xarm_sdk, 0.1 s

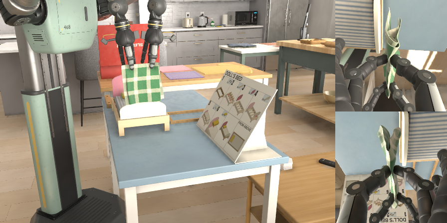R 393 20 324, 12 10 -99, -68 73 -1, 0, tips 0 -8 146, 23 78 145, 0 10 147, -23 78 145. L 454 79 323, -10 -11 -99, 68 -74 1, 0, tips 0 7 144, 23 -78 145, 0 -11 145, -23 -87 141. Base. Camera 1149 -1034 534, -47 83 -31, 88 48 -3
right.set_servo_cartesian([393.1, 19.6, 324.3, -179.6, 8.8, -136.8])
right.set_gripper_position(2)
right.move_thumb(0.0, -8.1, 145.8)
right.move_index(23.0, 78.0, 145.2)
right.move_middle(0.0, 9.8, 147.3)
right.move_ring(-23.0, 77.9, 144.8)
left.set_servo_cartesian([454.2, 78.6, 323.0, 179.3, 8.3, 42.5])
left.set_gripper_position(1)
left.move_thumb(0.0, 6.6, 144.5)
left.move_index(23.0, -77.6, 145.1)
left.move_middle(0.0, -11.3, 145.1)
left.move_ring(-23.0, -87.2, 141.2)
base.move(0.0, 0.0, 0.0)

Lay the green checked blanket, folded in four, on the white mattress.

right.set_servo_cartesian([359.4, 56.9, 327.6, -179.7, 8.6, -136.8])
right.set_gripper_position(0)
right.move_thumb(0.0, 20.9, 128.1)
right.move_index(23.0, 78.4, 145.1)
right.move_middle(0.0, -31.8, 118.8)
right.move_ring(-23.0, 78.0, 144.7)
left.set_servo_cartesian([419.3, 116.8, 327.3, 179.7, 8.5, 42.5])
left.set_gripper_position(0)
left.move_thumb(0.0, -18.2, 128.7)
left.move_index(23.0, -77.3, 145.2)
left.move_middle(0.0, 25.2, 122.4)
left.move_ring(-23.0, -86.9, 141.4)
base.move(-0.1, 0.0, 0.0)
